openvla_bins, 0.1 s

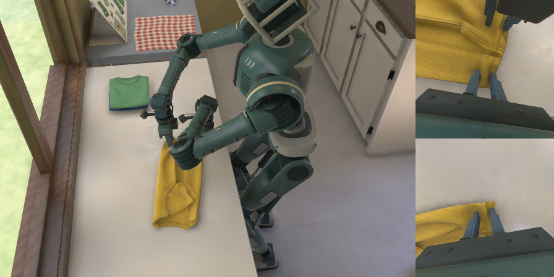R -151 9 1760, 12 69 72, 4 -73 69, 23. L -43 13 1755, -21 66 72, 4 -73 68, 23. Base. Camera 2053, 0 -69 -72

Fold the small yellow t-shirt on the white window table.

127 129 127 128 129 127 44 128 128 128 127 127 127 43 128 128 128
